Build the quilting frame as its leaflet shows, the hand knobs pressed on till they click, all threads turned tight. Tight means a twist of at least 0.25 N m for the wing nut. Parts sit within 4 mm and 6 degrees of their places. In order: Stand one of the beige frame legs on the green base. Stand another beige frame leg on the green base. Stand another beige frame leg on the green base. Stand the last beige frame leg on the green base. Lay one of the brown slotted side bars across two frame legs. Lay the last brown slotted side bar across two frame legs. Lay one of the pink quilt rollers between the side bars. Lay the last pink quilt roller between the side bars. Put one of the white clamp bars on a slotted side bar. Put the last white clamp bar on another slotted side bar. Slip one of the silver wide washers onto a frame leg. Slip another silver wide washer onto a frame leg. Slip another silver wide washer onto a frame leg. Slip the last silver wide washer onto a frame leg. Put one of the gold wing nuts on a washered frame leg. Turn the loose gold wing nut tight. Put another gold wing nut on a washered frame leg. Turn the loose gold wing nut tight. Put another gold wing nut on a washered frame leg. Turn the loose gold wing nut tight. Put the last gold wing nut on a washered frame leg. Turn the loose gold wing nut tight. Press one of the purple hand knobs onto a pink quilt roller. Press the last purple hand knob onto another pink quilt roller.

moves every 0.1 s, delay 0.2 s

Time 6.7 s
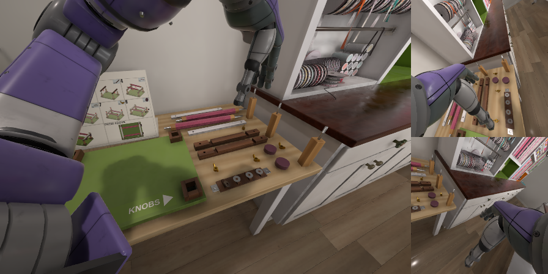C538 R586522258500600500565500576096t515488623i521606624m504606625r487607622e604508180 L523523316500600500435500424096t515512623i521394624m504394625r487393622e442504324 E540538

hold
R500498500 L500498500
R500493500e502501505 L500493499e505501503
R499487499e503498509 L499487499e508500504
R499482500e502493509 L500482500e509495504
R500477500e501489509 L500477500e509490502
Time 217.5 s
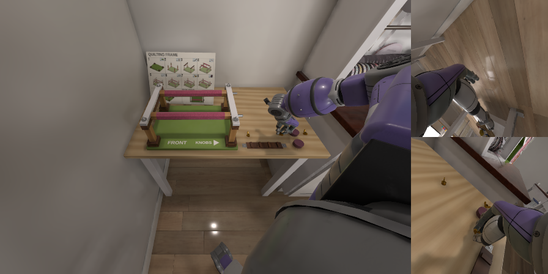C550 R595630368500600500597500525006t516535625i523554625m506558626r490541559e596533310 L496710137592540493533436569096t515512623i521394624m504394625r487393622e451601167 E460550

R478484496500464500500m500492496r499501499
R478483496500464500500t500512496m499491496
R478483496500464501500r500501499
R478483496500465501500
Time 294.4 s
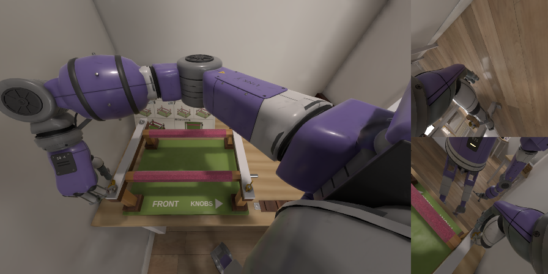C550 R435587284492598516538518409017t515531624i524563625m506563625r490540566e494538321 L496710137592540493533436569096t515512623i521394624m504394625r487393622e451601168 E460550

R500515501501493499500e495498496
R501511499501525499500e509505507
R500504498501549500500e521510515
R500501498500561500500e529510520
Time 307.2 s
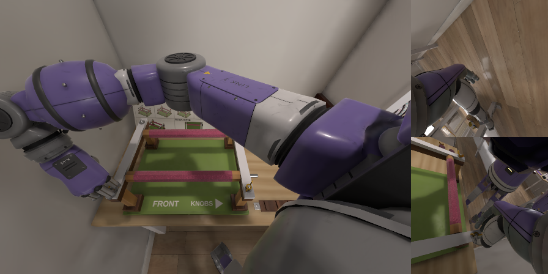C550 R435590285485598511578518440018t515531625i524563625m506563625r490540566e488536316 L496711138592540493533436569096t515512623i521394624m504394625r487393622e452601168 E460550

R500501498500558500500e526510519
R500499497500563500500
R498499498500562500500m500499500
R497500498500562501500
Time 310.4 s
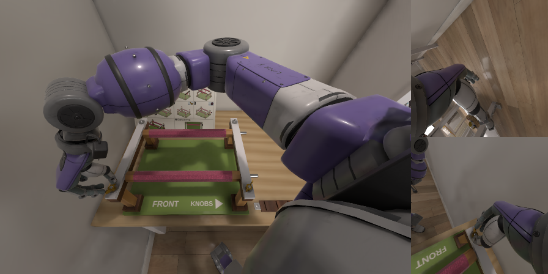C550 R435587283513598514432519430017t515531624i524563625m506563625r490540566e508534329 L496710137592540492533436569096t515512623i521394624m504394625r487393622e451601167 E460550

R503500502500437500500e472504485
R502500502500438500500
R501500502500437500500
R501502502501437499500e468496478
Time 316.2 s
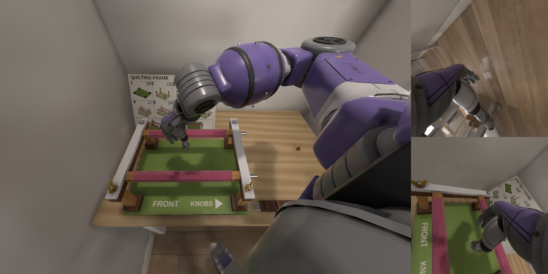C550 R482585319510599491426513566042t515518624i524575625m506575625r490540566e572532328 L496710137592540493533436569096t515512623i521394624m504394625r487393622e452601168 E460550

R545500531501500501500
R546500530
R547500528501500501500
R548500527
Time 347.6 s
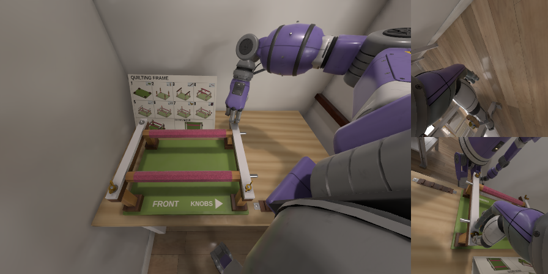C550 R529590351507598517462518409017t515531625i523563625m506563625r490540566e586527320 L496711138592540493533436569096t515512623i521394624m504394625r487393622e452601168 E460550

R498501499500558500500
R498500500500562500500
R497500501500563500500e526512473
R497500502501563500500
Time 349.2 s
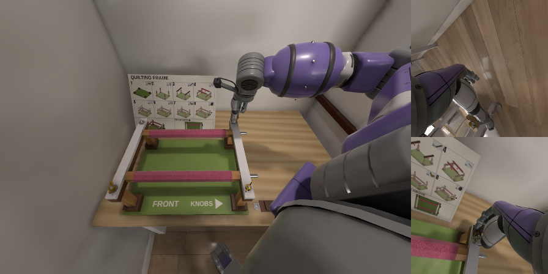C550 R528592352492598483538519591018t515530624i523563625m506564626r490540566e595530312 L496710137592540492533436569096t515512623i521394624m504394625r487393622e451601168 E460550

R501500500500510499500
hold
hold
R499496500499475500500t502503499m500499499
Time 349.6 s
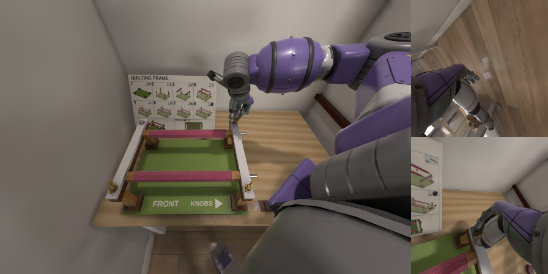C550 R528593353487598488569518570018t515530625i523563625m506563626r490540566e587528319 L496711138592540493533436569096t515512623i521394624m504394625r487393622e453601169 E460550

R497491499499451500500
R498488498500440500500
R498489497500438500500t499500500m500501500e528513469
R498493497500437500500t498498500e524515471
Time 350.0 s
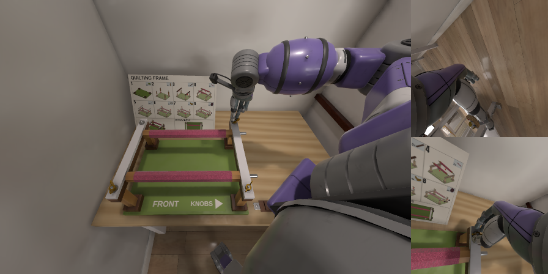C550 R527590353494598483534518592015t517532624i523563625m506562625r490540566e592529315 L496711138592540493533436569096t515512623i521394624m504394625r487393622e453601168 E460550

R498497497500437501500
R499499497499438501500
R501500497499439501500
R501500497500440501500
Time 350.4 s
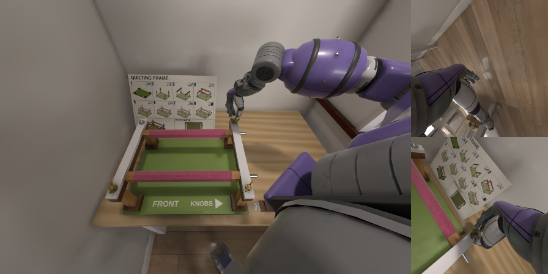C550 R527587351510598484450519585017t515531624i523563625m506563625r490540566e601534304 L496710137592540492533436569096t515512623i521394624m504394625r487393622e452601168 E460550

R501500498500440501500
R501500498499441501500
R502500499499439501500
R502500499500439500500
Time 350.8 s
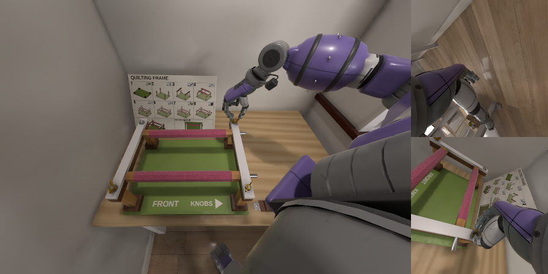C550 R528588351519598497403519517017t515530624i523563625m506563625r490540566e601533304 L496710138592540493533436569096t515512623i521394624m504394625r487393622e452601168 E460550

R503500499500438500500
R503501500500437500500e472489527
R503503501500439500500 Le500500500
R502509501500457499500e479491518
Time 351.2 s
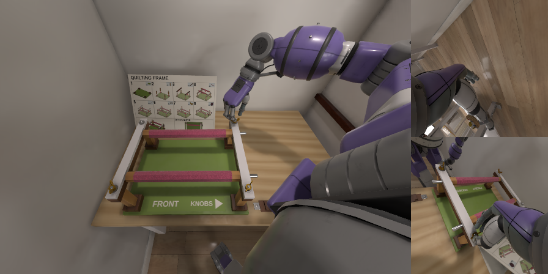C550 R529588351512598513432518429017t515530624i523563625m506563625r490540566e590528316 L496711138592540493533436569096t515512623i521394624m504394625r487393622e452601168 E460550

R501516500
R499512500500515499500
R499507499500543500500
R498501499500558500500
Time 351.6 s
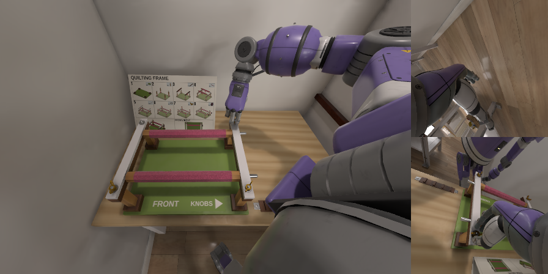C550 R529592351507598517461518410017t515530624i523563625m506563625r490540566e585526320 L496711138592540493533436569096t515512623i521394624m504394625r487393622e453601169 E460550

R498500500500563500500
R497500501500562500500e525512473
R497500502501562500500
R498500502501560501500
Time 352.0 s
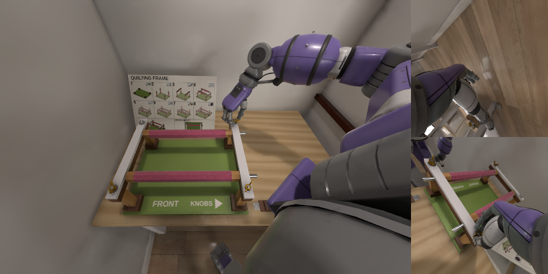C550 R529593351518598506408519466018t514530624i523563625m507564625r490540566e594530313 L496711138592540493533436569096t515512623i521394624m504394625r487393622e453601169 E460550

R499499502501558501500t502501500e513509481
R499500502500557501500t502502501
R499500503500557500500m499498500
R500500503500557500500
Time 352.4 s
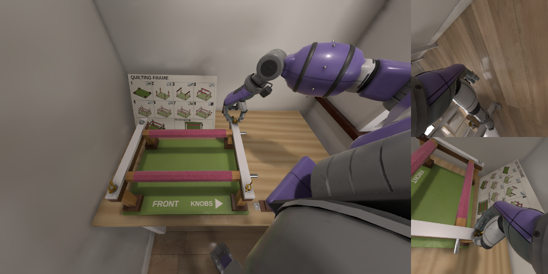C550 R528592351517598491414519547019t514530624i523563625m507564625r490540566e601533304 L496710137592540493533436569096t515512623i521394624m504394625r487393622e452601168 E460550

R500500503501559500500t502502500
R501500503501560500500m500497500
R501500503500562500500
R502500502500562500500
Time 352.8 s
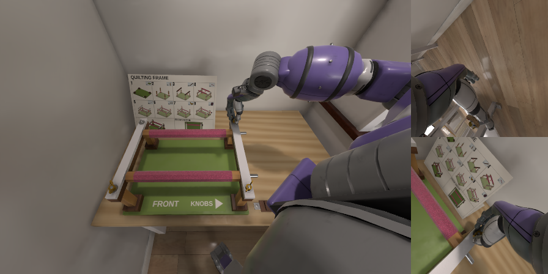C550 R528592352505598482475519595018t515530625i523563625m506564626r490540566e601533304 L496710137592540493533436569096t515512623i521394624m504394625r487393622e451601168 E460550

R502500502500562499500m500498499e470489531
R502500501500554499500t501502499
R501500501500530499500
hold
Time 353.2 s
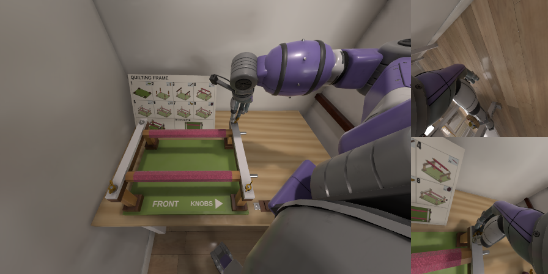C550 R528592353489598485556518581017t515530625i523563625m506563626r490540566e591529315 L496711137592540492533436569096t515512623i521394624m504394625r487393622e452601168 E460550

Rm500499499
hold
R499498500500491500500
R498494499500469500500
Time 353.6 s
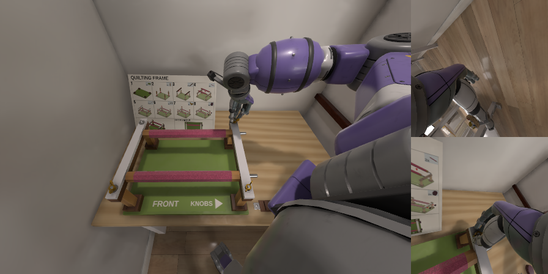C550 R528593353487598487569518570017t515530625i523563625m506563625r490540566e587528319 L496711137592540493533436569096t515512623i521394624m504394625r487393622e452601168 E460550

R498490499499449500500
R498488498499440500500m500501500
R498490497500438501500t499499500e527512470
R499495497500438501500e522514474 Le499500500
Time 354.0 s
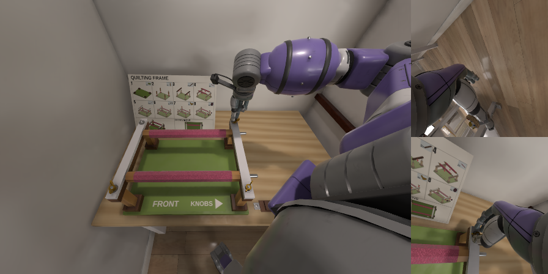C550 R527589352498598481516519597015t516532624i523563625m506562625r490540566e596530311 L496711138592540493533436569096t515512623i521394624m504394625r487393622e452601168 E460550

R499498497500438501500e515512480
R499499498500440501500
R500502497499440501500
R501500497499441501500
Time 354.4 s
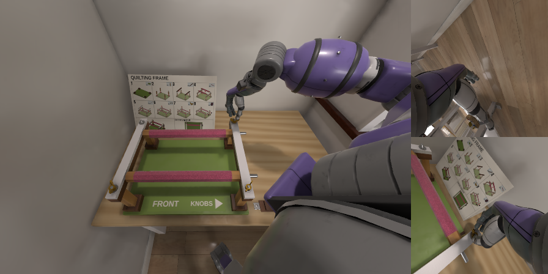C550 R527588351513598486436519574017t515531624i523563625m506563625r490540566e602534303 L496710137592540493533436569096t515512623i521394624m504394625r487393622e452601168 E460550

R501500497500439501500
R502500498500438501500
R502500499500439500500
R502500499500438500500
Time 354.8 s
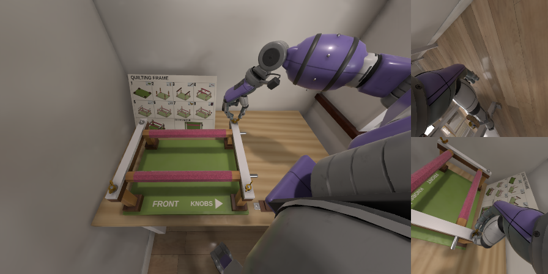C550 R528588351519598500402519501017t515531624i523563625m506563625r490540566e599532307 L496710137592540493533436569096t515512623i521394624m504394625r487393622e452601168 E460550

R503500499500437500500
R503502500499437500500e471488527
R503504500499444499500 Le501500500
R501511501500465499500e483492515
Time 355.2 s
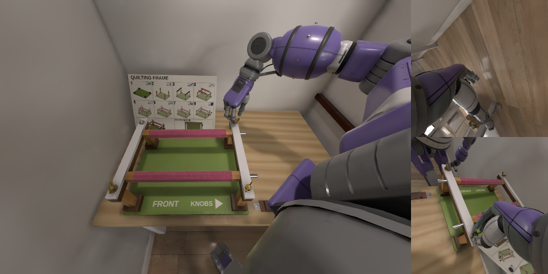C550 R529588351512598513429518432017t515531624i523563625m506563625r490540566e592529314 L496710137592540493533436569096t515512623i521394624m504394625r487393622e452601168 E460550

R501517500500492499500
R499510500501525500500
R499504499500549499500
R498500500500561500500
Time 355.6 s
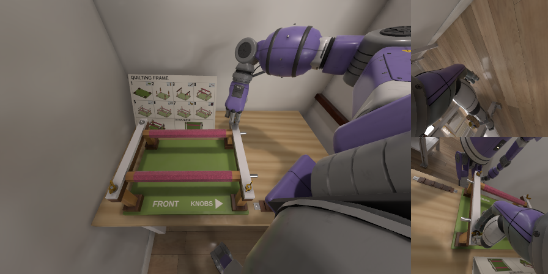C550 R529592351508598516458518411017t515531624i523563625m506563625r490540566e585526320 L496711137592540492533436569096t515512623i521394624m504394625r487393622e452601168 E460550

R497500500500561500500
R497500501500562500500m500499500
R497500502501561500500e521512474
R498500502501559501500t501501500
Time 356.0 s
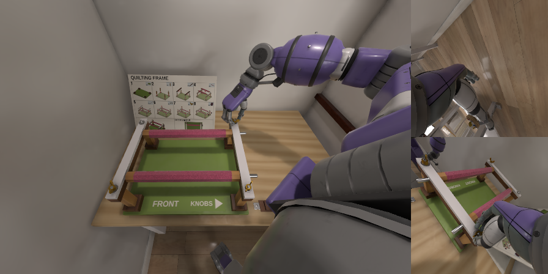C550 R528593351519598503403519483018t514530624i523563625m506564625r490540566e597531309 L496711137592540493533436569096t515512623i521394624m504394625r487393622e452601168 E460550

R498500502501558501500
R499500503500557501500t502501500m500499500
R499500503500556501500e501501497
R500500503500558500500
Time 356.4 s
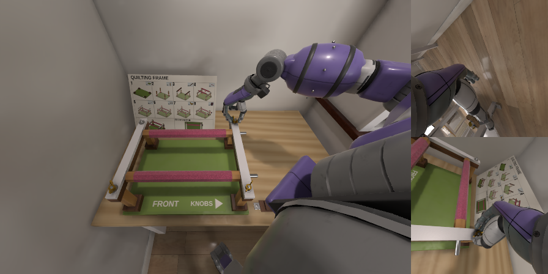C550 R528593351515598489422519559018t514530624i523563625m507564625r490540566e602533303 L496710137592540493533436569096t515512623i521394624m504394625r487393622e452601168 E460550

R501499503500558500500
R501500503500560500500t502502500m499498500
R501500502501562499500
R502500502500563499500
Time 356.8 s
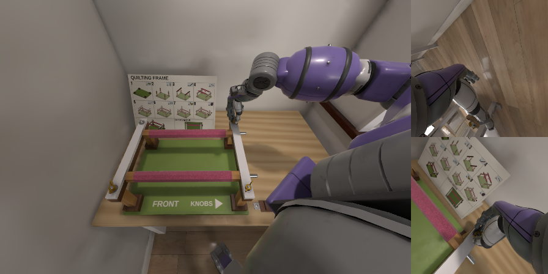C550 R527593352503598481480519596018t515530625i523563625m507564625r490540566e600533305 L496710137592540493533436569096t515512623i521394624m504394625r487393622e452601168 E460550

R503500502500562499500
R502500501500547499500e475490523
R501500500500524499500t502502499
hold
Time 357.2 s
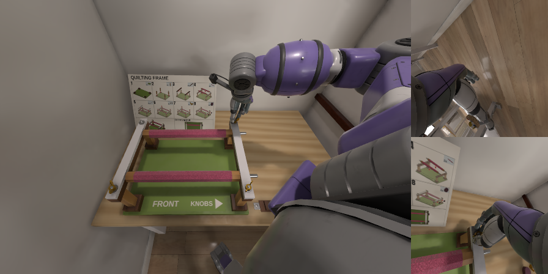C550 R528593353488598486560518578018t515530625i523563625m506563626r490540566e591529316 L496710137592540493533436569096t515512623i521394624m504394625r487393622e452601168 E460550

hold
Rm501499499
R499499500499497499500t502502500
R499495500499478500500
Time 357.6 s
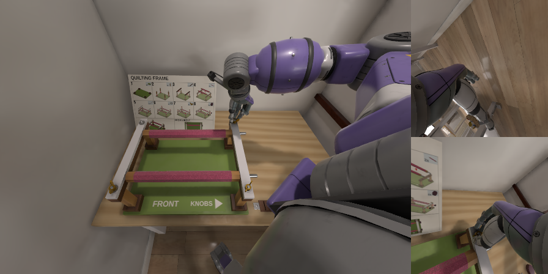C550 R528593353487598487569518570017t515530624i523563625m506563626r490540566e587528319 L496711138592540493533436569096t515512623i521394624m504394625r487393622e453601169 E460550

R498491499500455500500
R498488498500441500500
R498488497500437500500t499500500m500501500e528513469
R498492498500438501500t498499500e524515472
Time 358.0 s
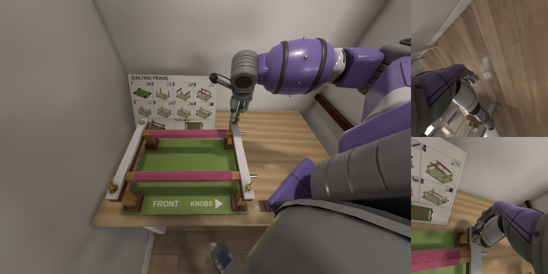C550 R527591353494598483535518592016t517532624i523563625m507562625r490540566e592529315 L496711138592540493533436569096t515512623i521394624m504394625r487393622e453601169 E460550

R498497497500437501500e517513477
R500500497500440501500
R500500497500441501500
R501501497499441501500
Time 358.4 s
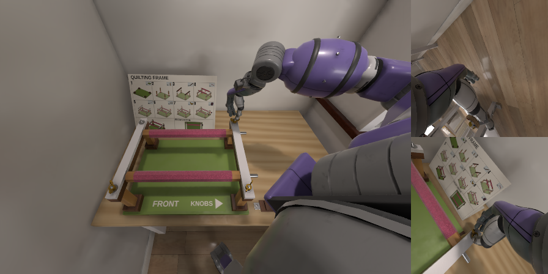C550 R527587351510598484451519585017t515531624i523563625m507563625r490540566e601534304 L496710138592540493533436569096t515512623i521394624m504394625r487393622e452601168 E460550

R501500498499441501500
R501500498500440500500
R502499498500439500500
R502500499500438500500
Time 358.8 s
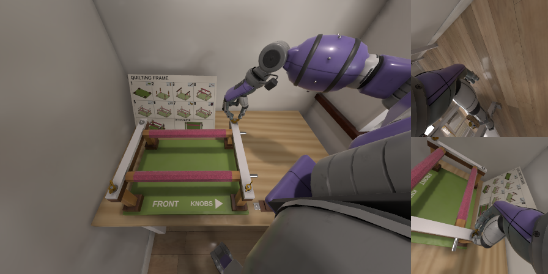C550 R528588351519598498402519509017t515531624i523563625m507563625r490540566e600532306 L496710137592540493533436569096t515512623i521394624m504394625r487393622e452601168 E460550

R503501499499437500500
R503501500499438500500e472489527
R503503500500438500500 Le500500500
R502508501500455500500e479491518
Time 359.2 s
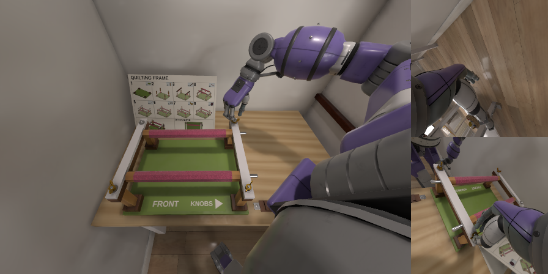C550 R529588351514598511423518438017t515531624i523563625m507563625r490540566e593529313 L496710137592540493533436569096t515512623i521394624m504394625r487393622e452601168 E460550

R501516500500478499500e488496510
R501513501e495498504
hold
hold
